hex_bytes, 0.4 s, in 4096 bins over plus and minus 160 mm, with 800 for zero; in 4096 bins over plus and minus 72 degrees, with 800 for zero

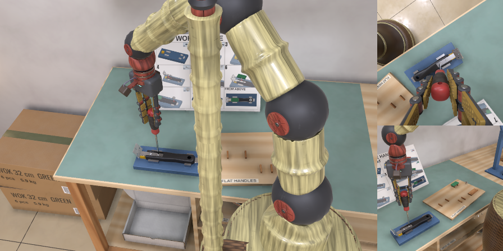R -169 865 928, 0 100 0, -76 0 65, 31. Camera 1080, -4 70 72, 100 6 0

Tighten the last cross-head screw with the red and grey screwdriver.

7FF7FE8048037FD2C3FFF
